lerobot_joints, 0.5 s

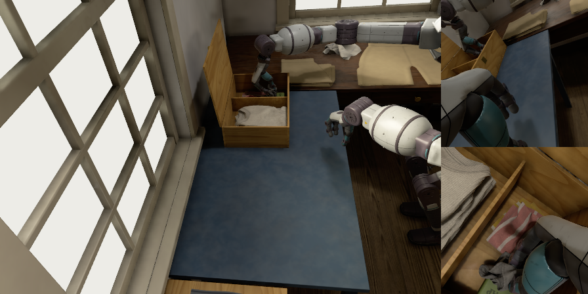R joints 116 27 -74 57 75 -92 28, 914 -201 70, -54 0 -84, 84 0 -54, 4, tips 14 41 153, 30 63 154, 6 68 156. L joints 146 71 -115 125 100 -45 -13, 606 215 109, 0 0 -100, -47 88 0, 50, tips 21 -23 153, 30 -94 154, 5 -93 154. Torso joints 313. Base. Camera 829 1408 1156, 18 -72 -67, -98 -14 -11
{"right_j1.pos": 116.2, "right_j2.pos": 27.2, "right_j3.pos": -74.4, "right_j4.pos": 57.0, "right_j5.pos": 75.4, "right_j6.pos": -91.6, "right_j7.pos": 27.9, "right_grip.pos": 3, "right_thumb_x.pos": 14.2, "right_thumb_y.pos": 41.4, "right_thumb_z.pos": 153.0, "right_index_x.pos": 30.3, "right_index_y.pos": 63.4, "right_index_z.pos": 153.8, "right_middle_x.pos": 6.4, "right_middle_y.pos": 67.9, "right_middle_z.pos": 155.6, "left_j1.pos": 145.7, "left_j2.pos": 70.7, "left_j3.pos": -115.3, "left_j4.pos": 125.0, "left_j5.pos": 100.1, "left_j6.pos": -45.3, "left_j7.pos": -12.7, "left_grip.pos": 42, "left_thumb_x.pos": 21.4, "left_thumb_y.pos": -22.7, "left_thumb_z.pos": 153.3, "left_index_x.pos": 30.0, "left_index_y.pos": -93.6, "left_index_z.pos": 154.4, "left_middle_x.pos": 5.5, "left_middle_y.pos": -93.3, "left_middle_z.pos": 154.3, "t1.pos": 312.9, "forward.pos": 0.0, "left.pos": 0.0, "turn_left.pos": 0.0}

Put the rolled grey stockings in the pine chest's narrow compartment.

{"right_j1.pos": 114.5, "right_j2.pos": 29.4, "right_j3.pos": -74.2, "right_j4.pos": 61.6, "right_j5.pos": 71.8, "right_j6.pos": -85.9, "right_j7.pos": 30.4, "right_grip.pos": 0, "right_thumb_x.pos": 24.1, "right_thumb_y.pos": 70.0, "right_thumb_z.pos": 142.9, "right_index_x.pos": 28.5, "right_index_y.pos": 48.8, "right_index_z.pos": 147.2, "right_middle_x.pos": 6.8, "right_middle_y.pos": 56.3, "right_middle_z.pos": 150.1, "left_j1.pos": 145.8, "left_j2.pos": 70.7, "left_j3.pos": -115.3, "left_j4.pos": 125.1, "left_j5.pos": 100.1, "left_j6.pos": -45.3, "left_j7.pos": -12.6, "left_grip.pos": 42, "left_thumb_x.pos": 21.2, "left_thumb_y.pos": -22.3, "left_thumb_z.pos": 153.4, "left_index_x.pos": 30.1, "left_index_y.pos": -93.5, "left_index_z.pos": 154.4, "left_middle_x.pos": 5.5, "left_middle_y.pos": -93.4, "left_middle_z.pos": 154.2, "t1.pos": 312.9, "forward.pos": 0.1, "left.pos": 0.2, "turn_left.pos": 0.0}
